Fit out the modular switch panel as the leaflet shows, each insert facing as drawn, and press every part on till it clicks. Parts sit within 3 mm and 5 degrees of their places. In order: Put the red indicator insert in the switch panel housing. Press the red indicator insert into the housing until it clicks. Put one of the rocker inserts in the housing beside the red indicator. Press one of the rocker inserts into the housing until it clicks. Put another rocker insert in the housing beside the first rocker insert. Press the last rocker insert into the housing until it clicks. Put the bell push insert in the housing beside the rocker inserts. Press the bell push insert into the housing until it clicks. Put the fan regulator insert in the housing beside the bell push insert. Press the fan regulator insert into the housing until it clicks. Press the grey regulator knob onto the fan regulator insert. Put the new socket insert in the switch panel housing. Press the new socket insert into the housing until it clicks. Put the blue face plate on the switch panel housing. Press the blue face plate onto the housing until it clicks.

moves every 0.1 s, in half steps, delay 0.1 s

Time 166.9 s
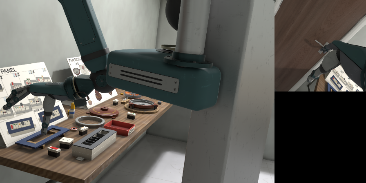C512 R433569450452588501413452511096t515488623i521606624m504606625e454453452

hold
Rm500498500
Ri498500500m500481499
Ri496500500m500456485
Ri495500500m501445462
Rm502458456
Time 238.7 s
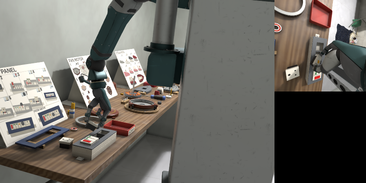C512 R467602547467582452582550529026t516519624i516574625m506545563e501472525

R510500469505560454500
R510500469507556454500t500515497
R509502471510550454500
R507504477508538462500
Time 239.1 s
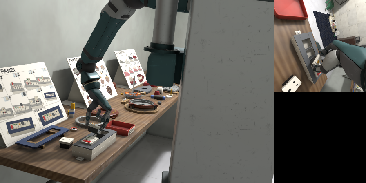C512 R469602541478592467597520489026t516519625i516574625m506545562e497478522

R504506485506524474500
R504506493503512487500
R503502497501504496500
R500500500
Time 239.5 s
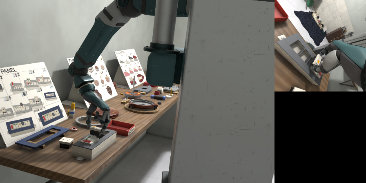C512 R471603537491597475596501470025t516519624i516574625m506545562e494485520

hold
R500500500500500500500
R499504502501502498500
R496508502501504498500
R496512502
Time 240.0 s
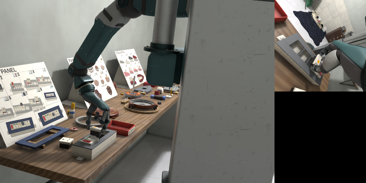C512 R470604538492597476595501470025t516519624i516574625m506545562e494486520

R500512500
R503510500500500500500
R500508500
R500508500
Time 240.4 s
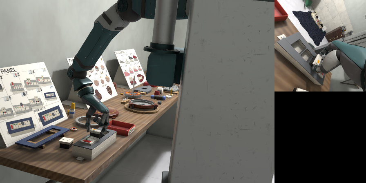C512 R470606538492597476595500469025t516519624i516574625m506545562e494489520

R500508500
R500508500
R501508498
R501510498
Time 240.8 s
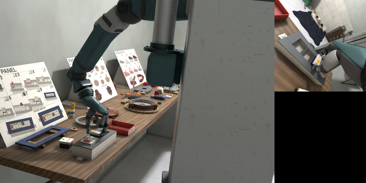C512 R470608538492597476595500469025t516519624i516574625m506545562e494491520

R500510500
R500508500
hold
hold
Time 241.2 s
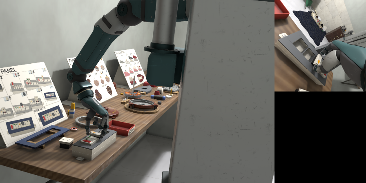C512 R470609538492597477595500469025t515520624i516574625m506545562e494492520

hold
Rt502510498i500490498
Rt501504500i500497500
Rt500499500i500501500
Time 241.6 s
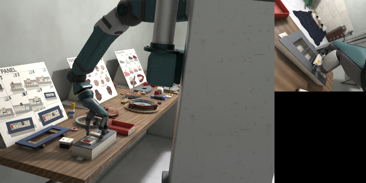C512 R470609538492597477595500469026t515519624i515574625m506545562e494492520

Rt500497500i501503500
Rt500495500i501505500
Rt500493500i500506500m500499505
Rt500495500m500498507
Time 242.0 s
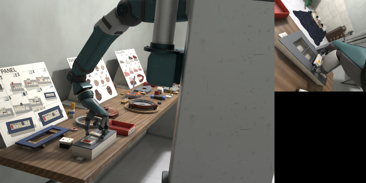C512 R470609538492597477595500469032t515515624i516578625m506545563e494492520

Rt500498500i499502500m500499508
R500496500m500499507
R500478500
R506462500500502500500m500500503
